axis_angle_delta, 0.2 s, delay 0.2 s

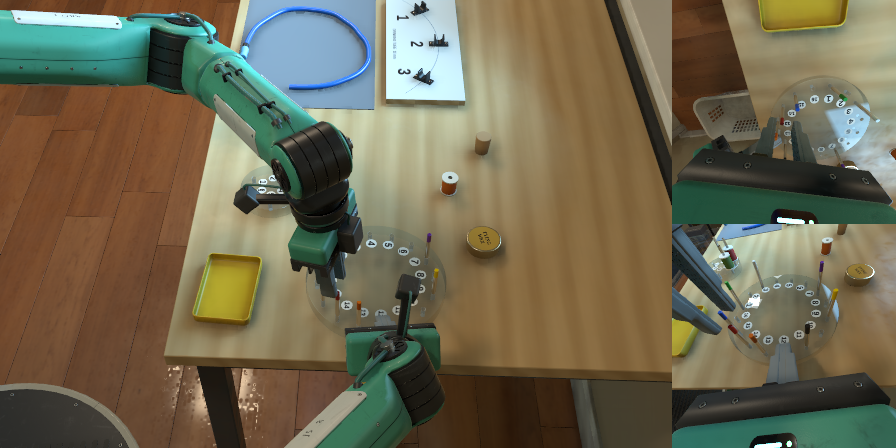R 690 -3 35, 2 79 -61, 100 -2 0, 0. L 626 35 92, 10 -5 -99, 43 90 0, 22. Camera 575 -606 918, 6 67 -74, 100 -9 0

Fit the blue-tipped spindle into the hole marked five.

right position: 0.0 0.0 -0.6; rotation: -0.98 0.18 -0.05 0.7; gripper: 0.0
left position: -1.3 2.2 0.0; rotation: 0.46 0.89 0.00 6.5
